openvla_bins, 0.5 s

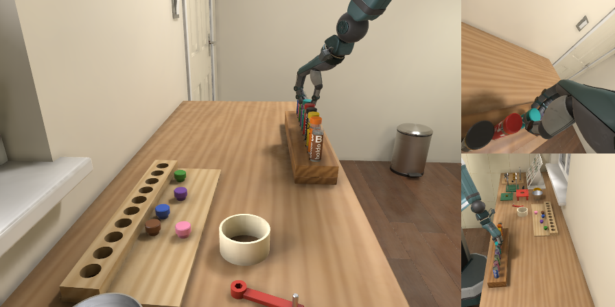R 227 -156 1010, 1 92 39, -57 -32 76, 24, tips 15 26 124, 24 65 125, 6 64 125. Base. Camera 394, -1 -92 -39

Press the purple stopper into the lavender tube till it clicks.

120 106 110 128 123 126 101 128 123 128 128 133 128 128 135 128 128 128 128
